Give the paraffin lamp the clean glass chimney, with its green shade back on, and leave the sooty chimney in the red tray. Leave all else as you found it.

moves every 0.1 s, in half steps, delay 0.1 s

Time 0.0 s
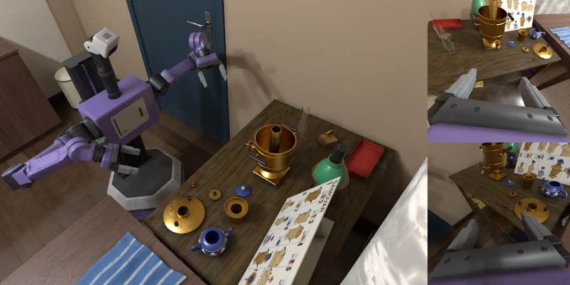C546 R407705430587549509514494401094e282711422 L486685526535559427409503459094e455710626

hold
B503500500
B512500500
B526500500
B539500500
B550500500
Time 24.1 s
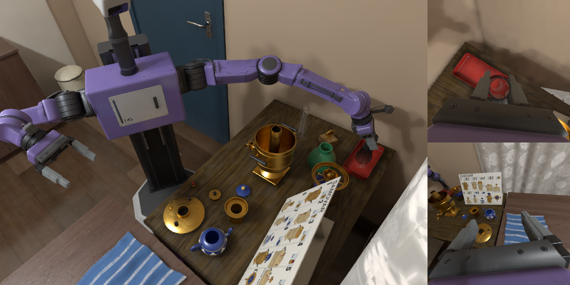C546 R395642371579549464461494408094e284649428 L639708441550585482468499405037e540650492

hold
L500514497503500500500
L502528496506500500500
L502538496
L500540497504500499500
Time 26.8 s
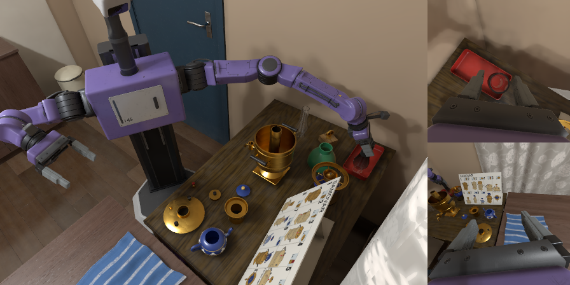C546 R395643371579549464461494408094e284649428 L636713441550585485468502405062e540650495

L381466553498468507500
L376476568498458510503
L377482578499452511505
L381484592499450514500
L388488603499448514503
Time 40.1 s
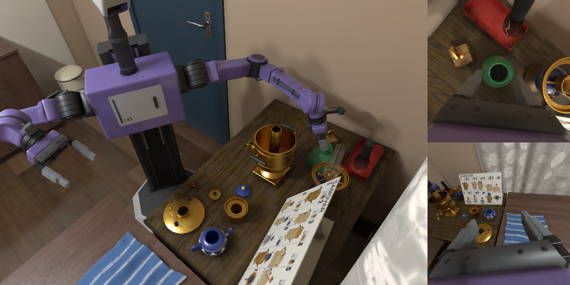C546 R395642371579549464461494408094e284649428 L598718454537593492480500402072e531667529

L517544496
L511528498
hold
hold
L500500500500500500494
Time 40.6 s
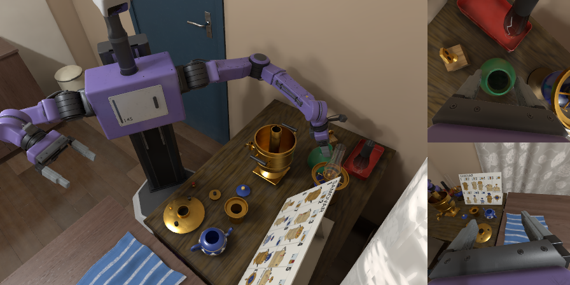C546 R395642371579549464461494408094e284649428 L601727454537593493480500402072e533665526

hold
L500500500500500500494
hold
L500500500500500500494
hold
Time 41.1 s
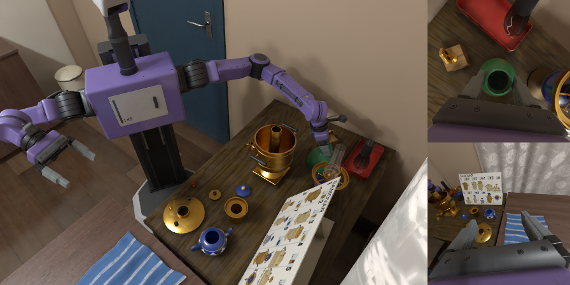C546 R395642371579549464461494408094e284649428 L601727454537593493480500402061e533665526

L500500500500500500494
hold
L500498500500500500494
hold
hold
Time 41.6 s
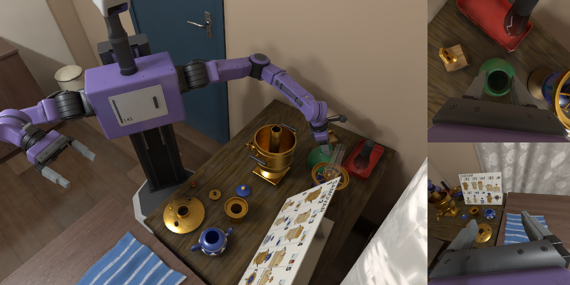C546 R395642371579549464461494408094e284649428 L601727454536593493480500402052e533665526

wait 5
L497470500
L497440500
L492402497500504500500
L488376495500506500500
L481360493500510500500
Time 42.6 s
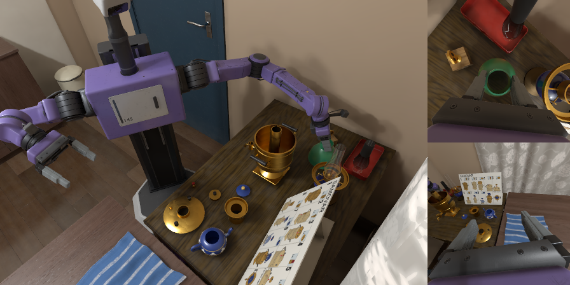C546 R395642371579549464461494408094e284649428 L600718454536593492479500402052e533666527

L475352490500514500500
L468352485500516500500
L463352479500518500500
L458354473500518500500
L454356468502520499500
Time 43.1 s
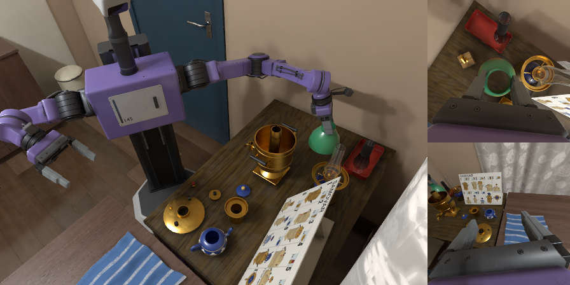C546 R395642371579549464461494408094e284649428 L594687450535593488469500405052e534662525

L452360463500520500500
L451362455500520500500
L454366444500518500500
L457370432499518498500
L466384415500518497500
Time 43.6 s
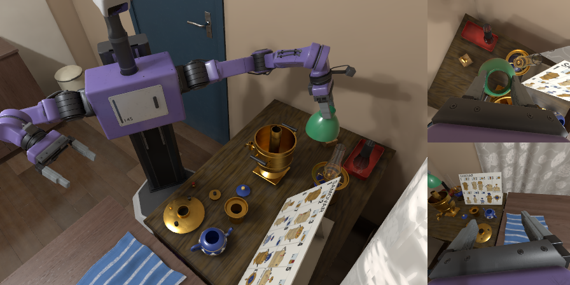C546 R395642371579549464461494408094e284649428 L586663443533593484458500409052e537655518

L480402398499520498500
L504440385500518500500
L527480379500518500500
L545528390499514498500
L552562410499510498500
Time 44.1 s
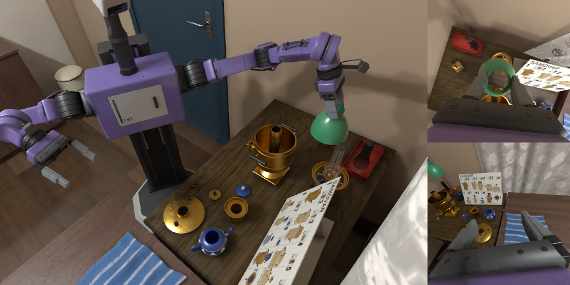C546 R395642371579549464461494408094e284649428 L585649422531593481447500415052e538640502

L542574442
L529570469499504498500
L516548488
hold
hold
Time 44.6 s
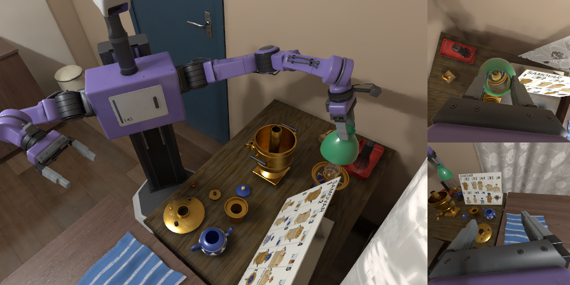C546 R395642371579549464461494408094e284649428 L592661412530593479444500417052e538638493

hold
L498500501
hold
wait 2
L500518500
L500542500
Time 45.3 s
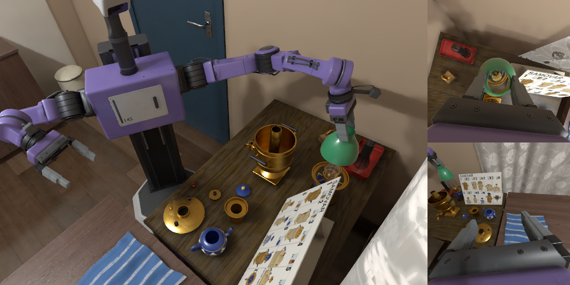C546 R395642371579549464461494408094e284649428 L592662412531593479444500417052e538639494

L500570500
L498586501
L498596501
L498598501
L498598501
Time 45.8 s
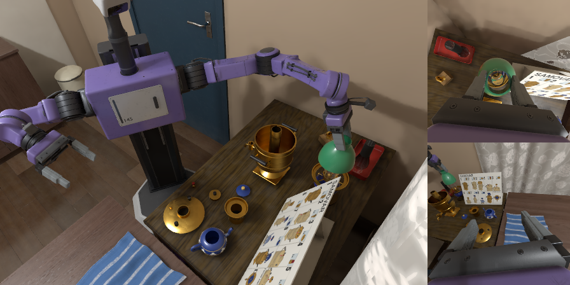C546 R395642371579549464461494408094e284649428 L593674412531593479444500417052e539643497

L498594501
L498582501
L497566500
L498548501
L498534501
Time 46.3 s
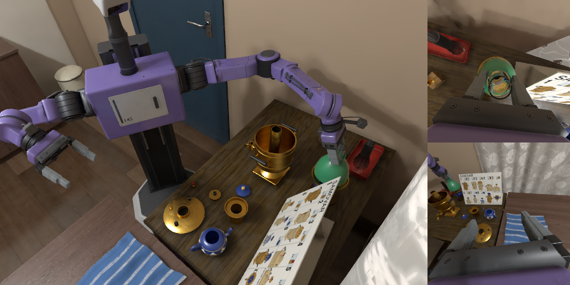C546 R395642371579549464461494408094e284649428 L592693412531593479444500417052e540648500

L498522501
hold
hold
hold
hold
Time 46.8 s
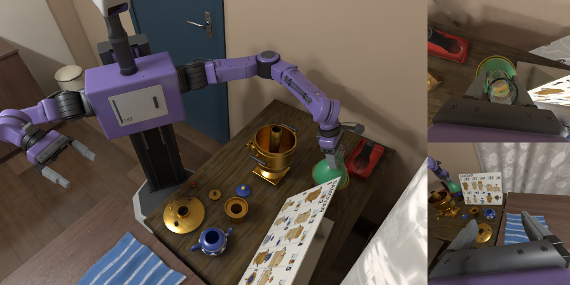C546 R395642371579549464461494408094e284649428 L592697412531593479444500417052e540648500

hold
hold
L500500500
hold
hold
L500502500500500500528
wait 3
L497488503
L491470508
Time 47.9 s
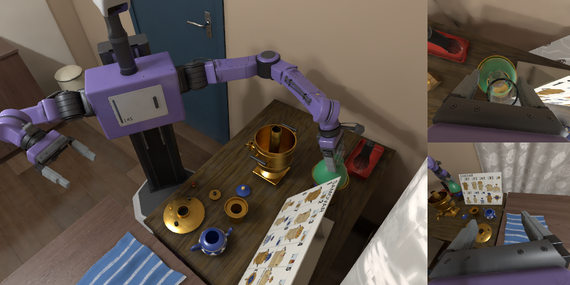C546 R395642371579549464461494408094e284649428 L592697412531593479444500417080e540648500

L482444513
L472420519
L460406527500500500510
L449400536
L443402539500500500504
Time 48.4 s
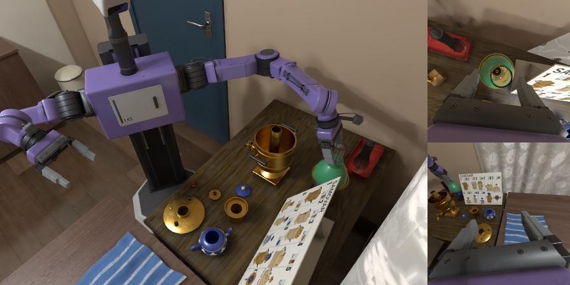C546 R395642371579549464461494408094e284649428 L589687415531593479444500417090e539648503

L442408543
L448422537
L458440531
L470460521
L484478512
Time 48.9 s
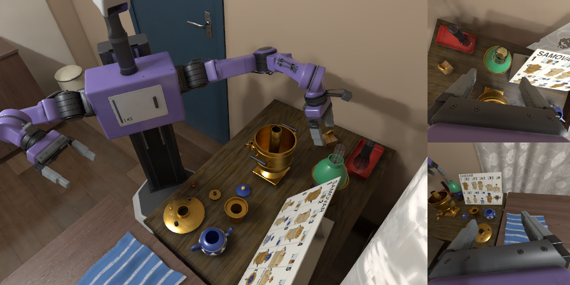C546 R395642371579549464461494408094e284649428 L578670422531592478444500417094e539648509

hold
hold
hold
hold
hold
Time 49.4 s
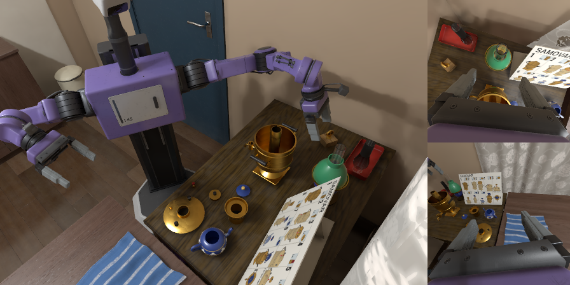C546 R395642371579549464461494408094e284649428 L576667424531593479444500417094e538648510

hold
hold
hold
hold
hold
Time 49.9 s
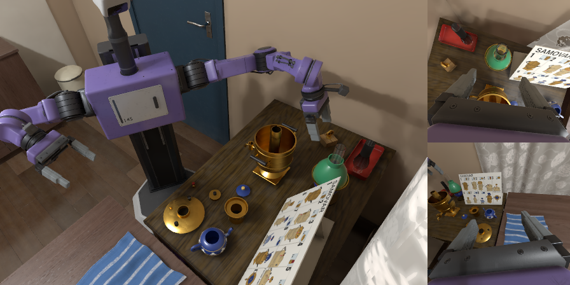C546 R395642371579549464461494408094e284649428 L576667424531593479444500417094e538648510

done
